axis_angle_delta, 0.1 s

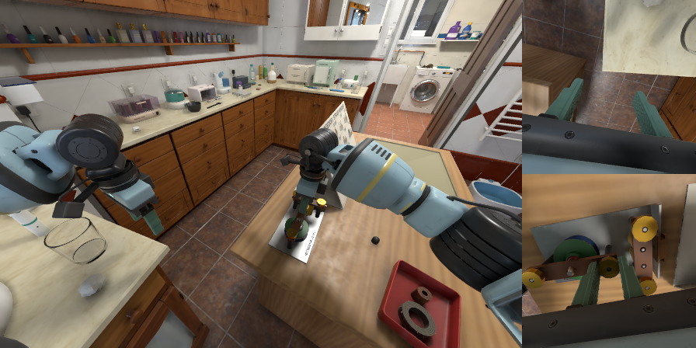R 599 -65 82, 0 0 -100, 95 -31 0, 27. L 427 317 152, 1 0 -100, 36 93 0, 69. Base. Head 9 37. Camera 213 13 486, 79 12 -60, 15 -99 0

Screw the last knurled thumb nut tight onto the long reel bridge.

right position: -0.1 0.0 0.0; rotation: 0.02 0.00 1.00 14.8; gripper: 4.2
left position: 0.0 0.0 0.0
base: 0.0 0.0 0.0
